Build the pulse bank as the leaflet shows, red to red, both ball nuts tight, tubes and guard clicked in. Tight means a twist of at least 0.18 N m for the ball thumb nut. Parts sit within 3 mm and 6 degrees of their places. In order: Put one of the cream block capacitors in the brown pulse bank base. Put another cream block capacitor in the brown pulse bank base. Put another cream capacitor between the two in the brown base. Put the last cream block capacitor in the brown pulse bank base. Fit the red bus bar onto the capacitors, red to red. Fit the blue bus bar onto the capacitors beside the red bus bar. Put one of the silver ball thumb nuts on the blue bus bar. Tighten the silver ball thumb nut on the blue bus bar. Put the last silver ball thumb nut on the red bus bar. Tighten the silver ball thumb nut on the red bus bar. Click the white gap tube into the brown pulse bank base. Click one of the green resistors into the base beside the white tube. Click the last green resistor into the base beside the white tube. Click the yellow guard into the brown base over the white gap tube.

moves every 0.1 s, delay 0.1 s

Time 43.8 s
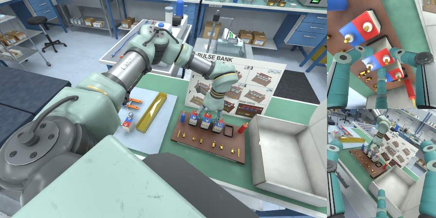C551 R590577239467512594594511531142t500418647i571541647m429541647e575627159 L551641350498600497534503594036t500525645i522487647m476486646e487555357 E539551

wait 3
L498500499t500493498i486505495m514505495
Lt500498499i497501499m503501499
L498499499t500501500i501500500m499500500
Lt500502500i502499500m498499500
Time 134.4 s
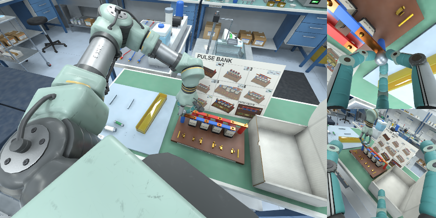C551 R590579239467512594594511531142t500418647i571541647m429541647e574627159 L522635354500600499445499417021t500517646i513487645m482495646e460543361 E539551

L499498500500517500500i483521486m527503486
Lt500484492i484523486m527501487
Li484524486m527499487
Li485525486m528498487
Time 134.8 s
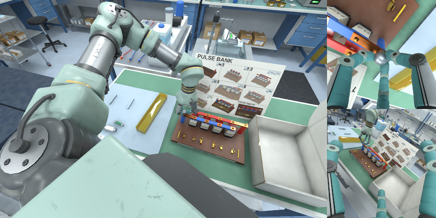C551 R590579239467512594594511531142t500418647i571541647m429541647e574627159 L522636354500600499428499431019t500517645i513485646m483498645e461542361 E539551

hold
Li485526486m528497487
Li486527485m529496486
L500497498
Lt499484492i486528485m529495487
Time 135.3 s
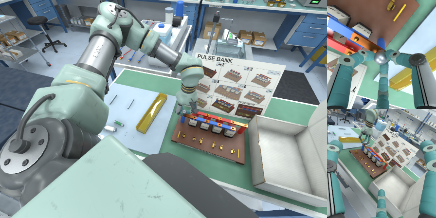C551 R590579239467512594594511531142t500418647i571541647m429541647e574627159 L522636354500600499428499431019t500517645i514486646m484497645e461542361 E539551

hold
hold
Lt499483491i485527484m524503487
hold
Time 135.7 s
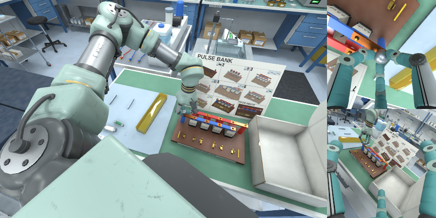C551 R590579239467512594594511531142t500418647i571541647m429541647e574627158 L522635354500600499428499430020t500518646i515488646m488489645e460542361 E539551

hold
L499498499500500500500i485527484m522505487
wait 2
L499498498t499481490i485527484m521505488
L499499499500500500500
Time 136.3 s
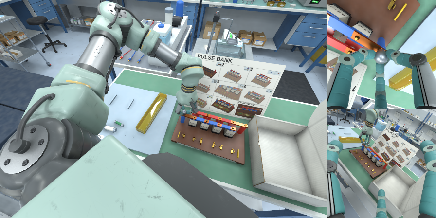C551 R590579239467512594594511531142t500418647i571541647m429541647e574627159 L522635354500600499429499430019t500518646i515488646m488490645e460542361 E539551

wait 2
Lt499482491m520506489
Lt500487494i485517489m514505493
L500498497t500496498i496506498m504501498
L500497496t500501500i501500500m500499500
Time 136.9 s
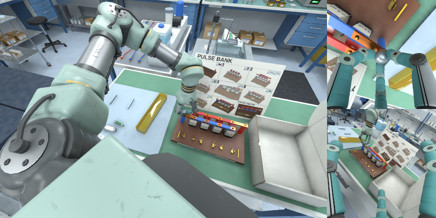C551 R590579239467512594594511531142t500418647i571541647m429541647e574627159 L522635355500600499429499429020t500518646i515489646m488490645e460542361 E539551

L500497496500499500500t500502500i503499500m499498500
L499498497500498500500t500503500i504499500m499498500
Lt500504500i504499500m497498499
Lt500504500i504499500m495498499
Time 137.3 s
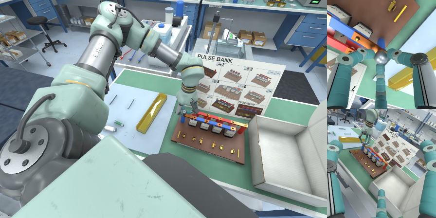C551 R590579239467512594594511531142t500418647i571541647m429541647e574627159 L522635354500600499430499429026t500521646i518487646m484488646e461542361 E539551

Lt500503500i503500500m494499500
Lt500502500
hold
Li501501500
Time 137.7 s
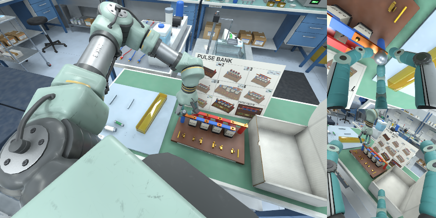C551 R590579239467512594594511531142t500418647i571541647m429541647e574627159 L522635354500600499430499428034t500525646i521486646m478487646e461542361 E539551

Lt500501500
hold
L499499500
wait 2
L499498499
L498489499
L496479500501499499500t500502500i502499500m498499500
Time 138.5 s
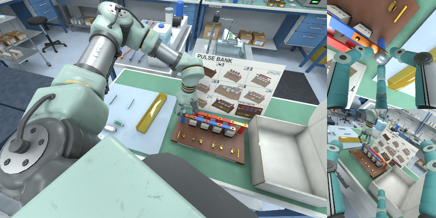C551 R590579239467512594594511531142t500418647i571541647m429541647e574627159 L522635354500600499430499428036t500526646i522487646m478487646e461542361 E539551

L484474504501495499500
L468476508502490498500
L449482512504484497500
L437487514506478496500e427506490
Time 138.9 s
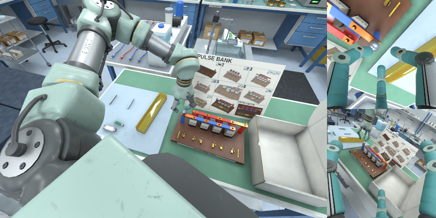C551 R590579239467512594594511531142t500418647i571541647m429541647e574627159 L515627356501600501436502423040t500528646i524486646m476486646e453538361 E539551

L430492513508473496500e420517485
L427495511509470495500e417525477
L427497509509468495500e421525470
L427499506509466495500
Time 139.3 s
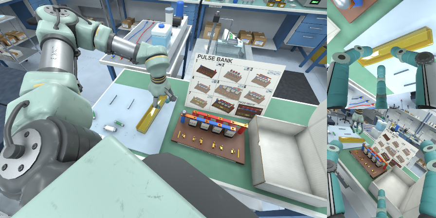C551 R590579239467512594594511531142t500418647i571541647m429541647e575627159 L491624361505599512466513407040t500528646i524486646m476485646e425542355 E539551

L429499503508465496500
L429500500507464497500
L430501498505464497500
L431503496503463497500
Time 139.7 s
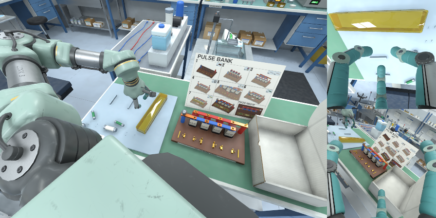C551 R590579239467512594594511531142t500418647i571541647m429541647e575627159 L465624363503597523509523403040t500528646i524486646m476485646e398552341 E539551

L431504494500463497500
L431505492498463497500
L430506489495464496500
L430508486493465496500
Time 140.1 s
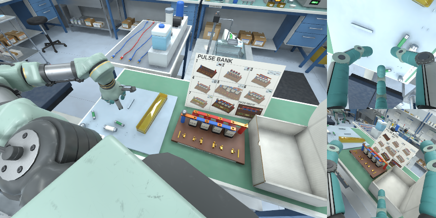C551 R590579240467512594594511531142t500418647i571541647m429541647e575627159 L440626362496597523553521418040t500528646i524486646m476485646e381562320 E539551

L430510484492465495500
L431512482491466495500e482514447
L433515480492469495500e487515450
L436518478492472495500e491515454
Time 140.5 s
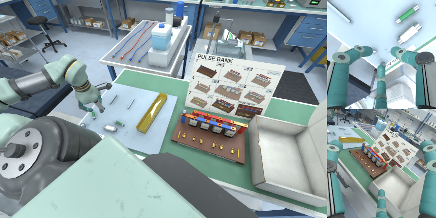C551 R590579240467512594594511531142t500418647i571541647m429541647e575627159 L414630356496599510584509447040t500528646i524486646m476485646e372568300 E539551

L445521479494477495500e494513460
L455523482495481496500e497512470
L469525487497486498500e500512481
L481523492498491499500e501511489
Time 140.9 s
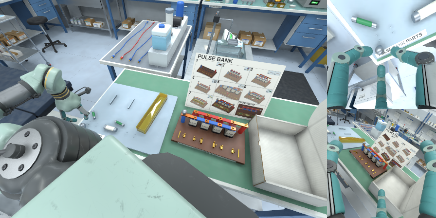C551 R591579240467512594594511531142t500418647i571541647m429541647e576627160 L395638349500600501596500472040t500528646i524486646m476485646e369573285 E539551

L492515496499495500500e501507495
Le501504499
hold
hold
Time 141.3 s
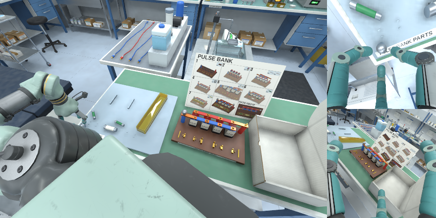C551 R590579240467512594594511531142t500418647i571541647m429541647e575627159 L392644348501600500598499478040t500528646i524486646m476485646e369576282 E539551

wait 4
L501498499
hold
hold
hold
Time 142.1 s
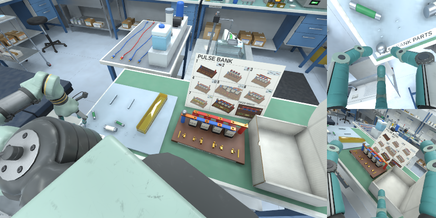C551 R590579240467512594594511531142t500418647i571541647m429541647e575627159 L392644348500600500598500478040t500528646i524486646m476485646e369576282 E539551

L500504499
L500509499
L500515499
L500518499
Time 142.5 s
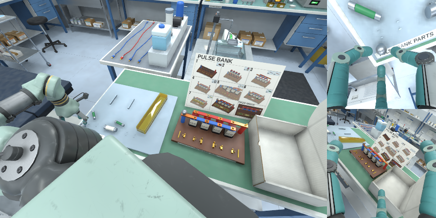C551 R590579240467512594594511531142t500418647i571541647m429541647e575627159 L392646348500600500598500478040t500528646i524486646m476485646e369577282 E539551

L500517500
L500513500e503511500
L500509499e502508500
L500506498e501505499
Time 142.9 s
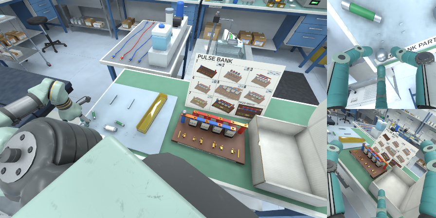C551 R591579240467512594594511531142t500418647i571541647m429541647e575627159 L392652348500600500598500478040t500528646i524486646m476485646e370580283 E539551

L500503499e500501499
Le500500500
hold
Lt500497500i497502500m502502500
Lt500496500i496502500m503502500
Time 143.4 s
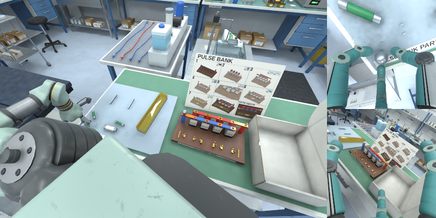C551 R590579240467512594594511531142t500418647i571541647m429541647e575627159 L392654348500600500598500478040t500528646i524486646m476486646e371581283 E539551

L500498499t500496500i496502500
Lt500496500i496502500m503502500
Lt500496500i496502500m503502500
Lt500496500i496502500m503502500
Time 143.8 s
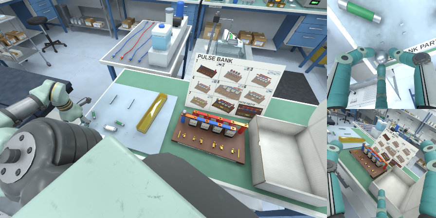C551 R590579240467512594594511531142t500418647i571541647m429541647e575627159 L392653348500600500598500478030t500523646i519489646m479488646e371581282 E539551

Lt500496500i496502500m503502500
Lt500496500i496503500m503502500
Lt500501501i500501500m503502501
Lt500498499i497502498m502501499
Lt500493497i491506495m508504496
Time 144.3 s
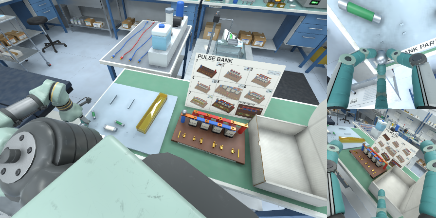C551 R590579240467512594594511531142t500418647i571541647m429541647e575627159 L392653348500600500598500478024t500520647i517490647m482490647e371580282 E539551

Lt500488494i485508492m513507493
Lt500490496i488507494m510506495
Lt500491496
Li489506495
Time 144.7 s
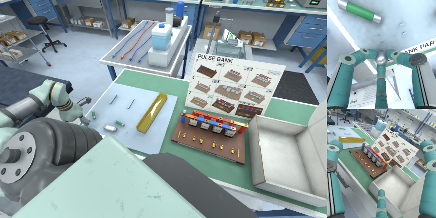C551 R590579240467512594594511531142t500418647i571541647m429541647e575627159 L392653348500600500598500478021t500518646i515491646m483490646e371581282 E539551

hold
hold
L501488499500499501500
L505477499500497501500e498493500
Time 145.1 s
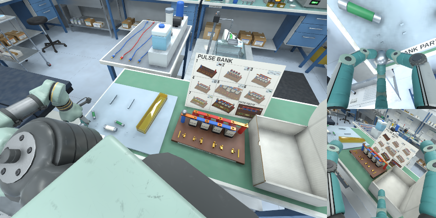C551 R590579240467512594594511531142t500418647i571541647m429541647e575627159 L392653348500600500598500478021t500518646i515491646m483490646e371581282 E539551

L518468499500492500500
L533467498500487500500
L550470497500481500500
L563474496500476500500e504495529
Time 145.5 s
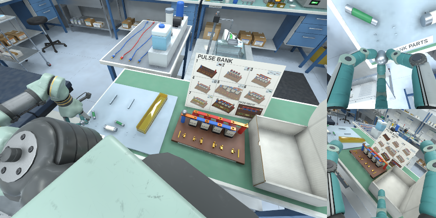C551 R591579240467512594594511531142t500418647i571541647m429541647e576627159 L398645348500600500599500487021t500518646i515491646m483490646e370578284 E539551

L570479496501471500500e506487541
L573482496500468499500i489507494m510507494e509478552
L573486495500466499500t500490495i487508493m512508493e516479560
L573488495500465499500t500488494i485509491m514510492e523485564
